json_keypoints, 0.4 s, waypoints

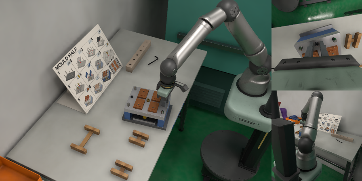R 409 383 975, 0 0 -100, 4 100 0, 21. Base. Camera 140 1263 1991, 30 -63 -72, -90 -43 0
{"arm": {"points": [408.5, 382.9, 1094.9, 407.7, 363.1, 974.8, 409.4, 403.6, 975.0]}, "base": [0.0, 0.0, 0.000]}

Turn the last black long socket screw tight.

{"arm": {"points": [408.6, 382.4, 1095.5, 418.6, 365.2, 975.5, 398.5, 400.4, 975.6]}, "base": [0.0, 0.5, 0.000]}
